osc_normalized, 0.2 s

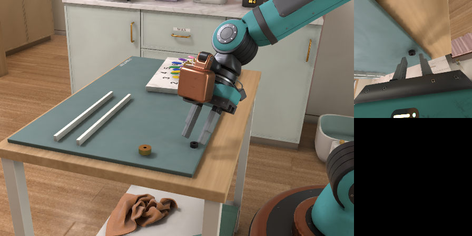R 434 166 757, 21 55 -81, -94 35 0, 32. Camera 254 881 1138, 27 -87 -42, -95 -31 4

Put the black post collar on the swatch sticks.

[0.001, 0.006, -0.028, 0.000, 0.000, 0.000, 0.42]
